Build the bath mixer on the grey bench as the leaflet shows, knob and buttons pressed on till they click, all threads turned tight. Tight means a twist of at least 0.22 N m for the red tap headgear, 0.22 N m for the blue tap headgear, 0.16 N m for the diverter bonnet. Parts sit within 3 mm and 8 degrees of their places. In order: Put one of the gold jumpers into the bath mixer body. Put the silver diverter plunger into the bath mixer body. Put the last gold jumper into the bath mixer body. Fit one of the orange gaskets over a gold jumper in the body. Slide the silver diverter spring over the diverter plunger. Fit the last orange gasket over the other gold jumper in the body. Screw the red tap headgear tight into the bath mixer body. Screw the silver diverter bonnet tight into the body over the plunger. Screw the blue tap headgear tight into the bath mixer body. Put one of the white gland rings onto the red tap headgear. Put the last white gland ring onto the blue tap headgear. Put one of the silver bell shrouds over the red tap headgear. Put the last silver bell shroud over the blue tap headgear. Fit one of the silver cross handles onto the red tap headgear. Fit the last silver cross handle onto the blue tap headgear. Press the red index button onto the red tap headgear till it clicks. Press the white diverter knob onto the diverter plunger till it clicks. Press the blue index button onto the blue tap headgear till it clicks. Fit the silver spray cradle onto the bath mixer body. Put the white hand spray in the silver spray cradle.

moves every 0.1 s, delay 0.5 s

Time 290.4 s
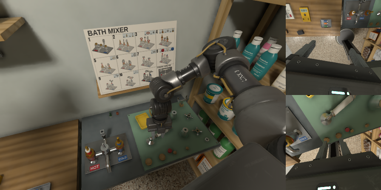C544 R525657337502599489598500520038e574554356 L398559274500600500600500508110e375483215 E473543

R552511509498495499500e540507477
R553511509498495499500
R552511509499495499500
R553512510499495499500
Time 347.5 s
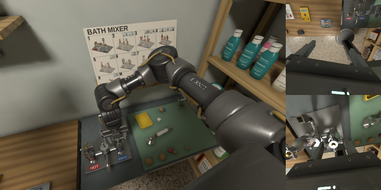C543 R467656332500600500595500532061e517558350 L398559274500600500600500508110e375483215 E473543

R501497497
R504488490
R510481484
R522479481500498500500
R535485484500497500462
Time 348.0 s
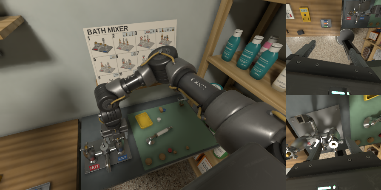C543 R467656332500600500595500532076e517558350 L398559274500600500600500508110e375483215 E473543

R543500493499494500500
R547513502499492500500
R548519506499492500500
R547520507500492499500e540511507
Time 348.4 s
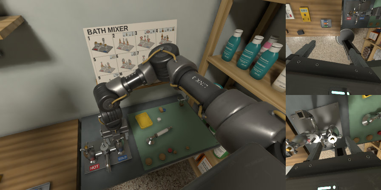C543 R470650327500600501595500532076e520554351 L398559274500600500600500508110e375483215 E473543

R547520507500493499500e542510505
R547519506500493500500
R548519506500493500500
R547520507500493500500
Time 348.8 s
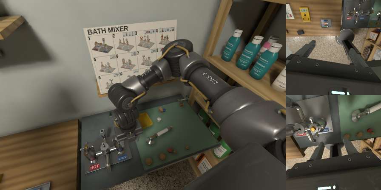C543 R488651325499600500591500541048e536557356 L398559274500600500600500508110e375483215 E473543

R547520507500493500500
R547520507500492500500
R542517506500492500500
R535517505500494500500e536504490
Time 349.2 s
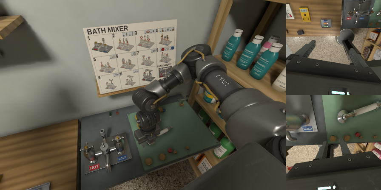C543 R509660329500600500586500551038e556562357 L398559274500600500600500508110e375483215 E473543

R522517503e519506492
R511514501e509508495
Re503504498
hold
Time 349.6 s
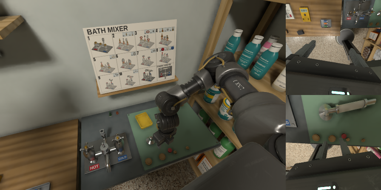C544 R530669332500600500579500561038e578567353 L398559274500600500600500508110e375483215 E473543

hold
R500500500
hold
hold
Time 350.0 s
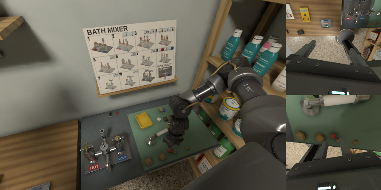C543 R537675333500600500577500563038e584569351 L398559274500600500600500508110e375483215 E473543

hold
R500510499
R500520499
R500523500
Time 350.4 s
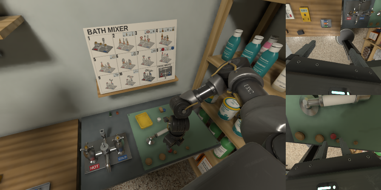C543 R537675333500600500577500563038e584569352 L398559274500600500600500508110e375483215 E473543

R500521500
R499518500
R499515500
R500508500
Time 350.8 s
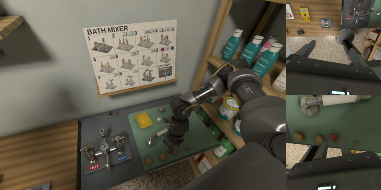C543 R537679333500600500577500563038e583572351 L398559274500600500600500508110e375483215 E473543

hold
hold
R500500500500500500475
hold
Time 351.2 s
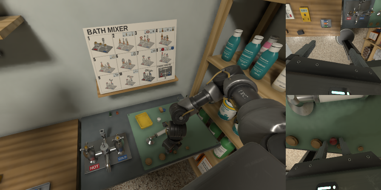C543 R537687333500600500577500563038e582577350 L398559274500600500600500508110e375483215 E473543

hold
hold
hold
hold
hold
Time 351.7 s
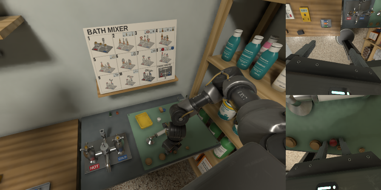C543 R537688333500600500577500563028e582578350 L398559274500600500600500508110e375483215 E473543

hold
R490493496
R479486493
R467482490
R457481487
R452480485e444493510
R452480485
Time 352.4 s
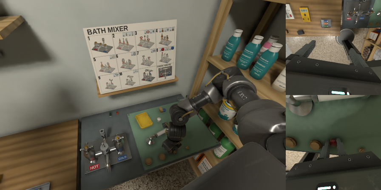C543 R537687333500600500578500563023e580577350 L398559274500600500600500508110e375483215 E473543

R453480485
R454480485
R453480485
R453480485
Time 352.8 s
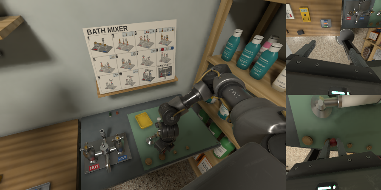C543 R518679327500600500577500563023e563576354 L398559274500600500600500508110e375483215 E473543

R454480485
R452480485
R453480485e452484486
R453480485e452476484
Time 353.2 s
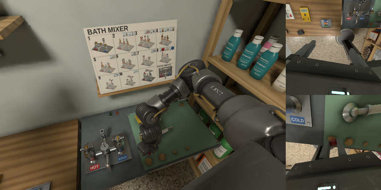C543 R501671321500600500577500563023e540572355 L398559274500600500600500508110e375483215 E473543

R452479485e453472481
R454480486e456478478
R453481487
R454482489
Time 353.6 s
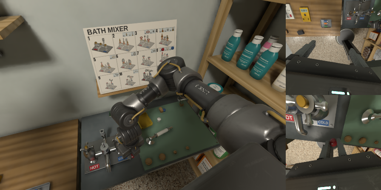C543 R481663314500600500577500563023e519566350 L398559274500600500600500508110e375483215 E473543

R461484494
R469488500
R474492505
R477494509
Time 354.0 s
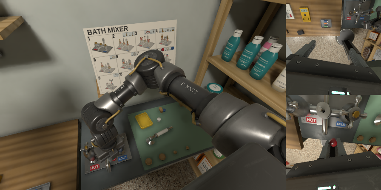C543 R460654308500600500577500563023e500557341 L398559274500600500600500508110e375483215 E473543

R480496513
R482498515
R484500518
R487501520
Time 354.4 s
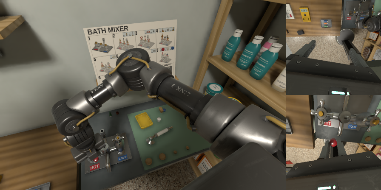C543 R443647307500600500577500563023e491553334 L398559274500600500600500508110e375483215 E473543

R491501519
R494502517
R497502510
hold
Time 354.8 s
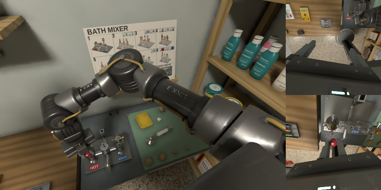C543 R435646312500600500577500563023e487552330 L398559274500600500600500508110e375483215 E473543

R500499500
hold
hold
hold
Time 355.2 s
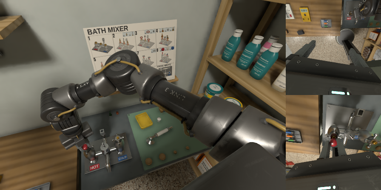C543 R431647319500600500577500563023e486553329 L398559274500600500600500508110e375483215 E473543

hold
hold
hold
R500501500
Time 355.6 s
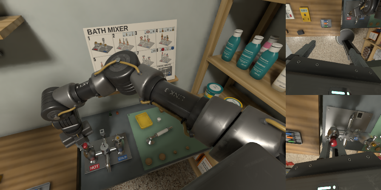C543 R431647320500600500577500563023e486553329 L398559274500600500600500508110e375483215 E473543

R500503501
R500505501
R500505500
R500505500
R500505500
R500506500
R500508500
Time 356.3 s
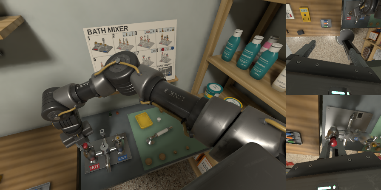C543 R431648320500600500577500563023e486554329 L398559274500600500600500508110e375483215 E473543

R500505501
R500500500
hold
R500501501
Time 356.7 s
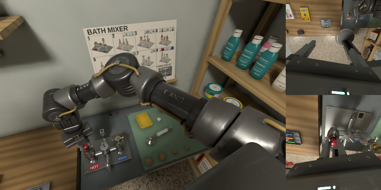C543 R431650320500600500577500563023e486555329 L398559274500600500600500508110e375483215 E473543

hold
hold
hold
R500504501
R500507500
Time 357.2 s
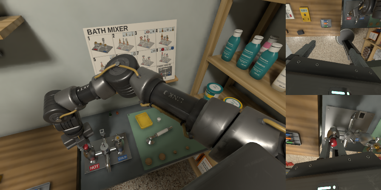C543 R431651320500600500577500563023e486555329 L398559274500600500600500508110e375483215 E473543

R500510500
R500513500
R500513501500500499500
hold
hold
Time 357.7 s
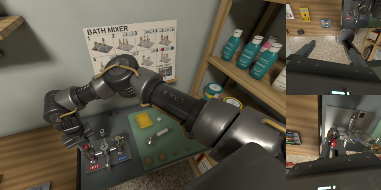C543 R431651320500600500577500563023e485556329 L398559274500600500600500508110e375483215 E473543

hold
R500509500
R500506500
R500502500
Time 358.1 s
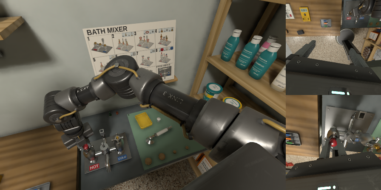C543 R430651321500600501577500563023e485556329 L398559274500600500600500508110e374483216 E473543

R500499500
hold
hold
R500499500500500500515
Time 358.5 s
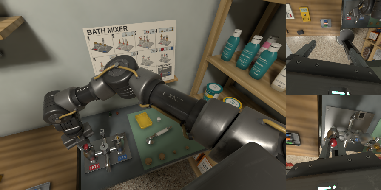C543 R431651320500600501577500563023e485556329 L398559274500600500600500508110e375483215 E473543

hold
hold
hold
R500497500
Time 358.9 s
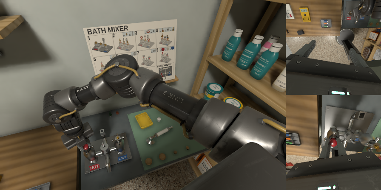C543 R431651320500600500577500563023e486556328 L398558274500600500600500508110e375483215 E473543

R501485500
R503472501
R512462506
R524460511e524462519
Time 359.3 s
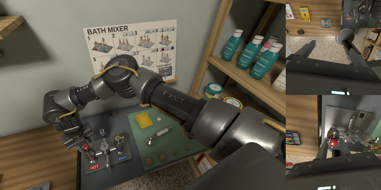C543 R431651320500600500577499563038e486555328 L398559274500600500600500508110e375483215 E473543

R537475516501502501500e535469526
R547494521502505502503e542486530
R551511523501505501500
R549518522501504501500
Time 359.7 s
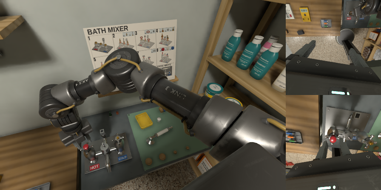C543 R433640321500600501577499563038e489548331 L398559274500600500600500508110e375483215 E473543

R548521522502503501500
R547521521502503501500
R547521520501504501500
R548520521501504501500
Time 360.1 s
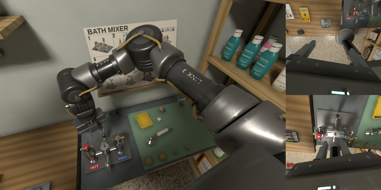C543 R454636330498600503581500559041e505540343 L398558274500600500600500508110e375483215 E473543

R549521522502503501500e545510512
R548521522502503501500
R548521522502504500500
R547520521502504500500
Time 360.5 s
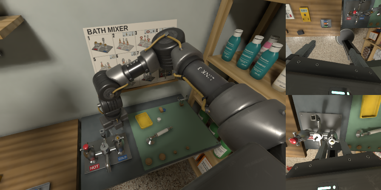C543 R472644339496600505584500555041e525546353 L398559274500600500600500508110e375483215 E473543

R548520521502503501500
R548521521502504501500
R548521523502505501500e545510496
R545520525502505501500e541509494
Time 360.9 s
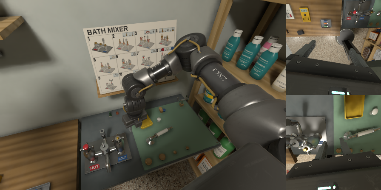C543 R492654348496600508586500550041e544552357 L398559274500600500600500508110e375483215 E473543

R535517525502504501500e535512493
R525514525502502501500e528515493
R518513527
R512511528
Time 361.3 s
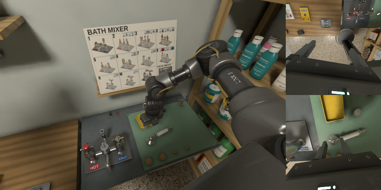C543 R513663358495599511589499545041e565557357 L398559274500600500600500508110e375483215 E473543

R505508530
R501508530
R497506527
R495504522
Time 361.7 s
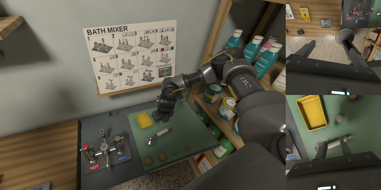C543 R525669369494599513591500542041e577562354 L398558274500600500600500508110e375483215 E473543

R496501513
R498500504
hold
hold
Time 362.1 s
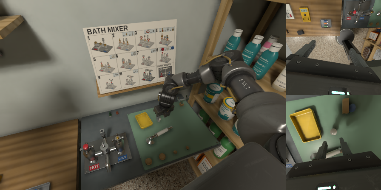C543 R526673382494599513591500542041e574564355 L398558274500600500600500508110e375483215 E473543

R501500500500501500500
hold
R500500500
hold
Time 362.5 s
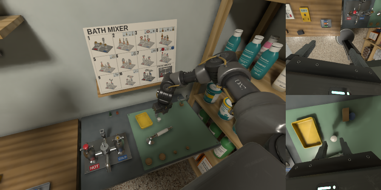C543 R525673385494599514591500542041e572565355 L398558274500600500600500508110e375483215 E473543

R500501499
R500510500
R501519501
R501523500
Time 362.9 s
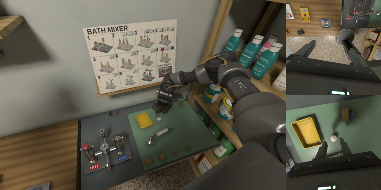C543 R525673385494599514591500541041e572565355 L398558274500600500600500508110e375483215 E473543

R499521500
R499519500
R500515500
R500508500
R500502500
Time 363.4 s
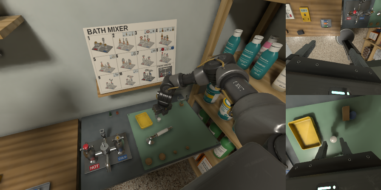C543 R525680385494599514591500541041e570569355 L398558274500600500600500508110e375483215 E473543

hold
R500500500500500500474
hold
hold
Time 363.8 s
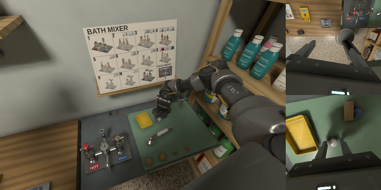C543 R525686385494599513591500541041e568574354 L398558274500600500600500508110e375483215 E473543

hold
hold
hold
hold
hold
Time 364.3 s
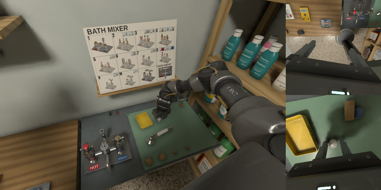C543 R525686385494599514591500541026e568574354 L398558274500600500600500508110e375483215 E473543

R503493490
R504486480
R497480471e512483501
R486478466
R473476469500500500500
R464475473
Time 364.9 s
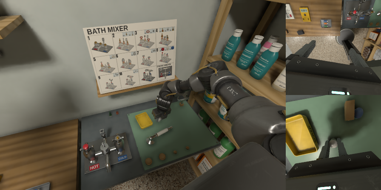C544 R526685384494599514591499541025e570573354 L398558274500600500600500508110e375483215 E473543

R460475475
R460476476
R461476476
R462475476e463486503
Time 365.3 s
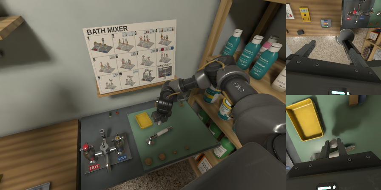C543 R520676371494599514591500541025e571567355 L398558274500600500600500508110e375483215 E473543

R461475475e461484502
R460475475e458486499
R460476476e459487497
R461475476e459484495
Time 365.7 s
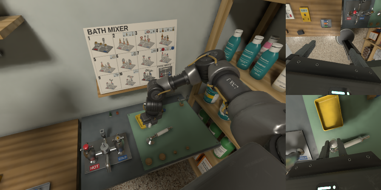C544 R503665360494599514591500541025e559563357 L398559274500600500600500508110e375483215 E473543

R461475475
R461475476
R461476476
R461477476e457476484
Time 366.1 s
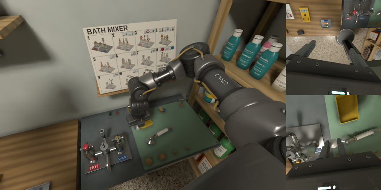C543 R487655350494599514591500541025e541557357 L398558274500600500600500508110e375483215 E473543

R459480474e455474480
R459487474e458486479
R465507478e464505481
R473524484e472518485
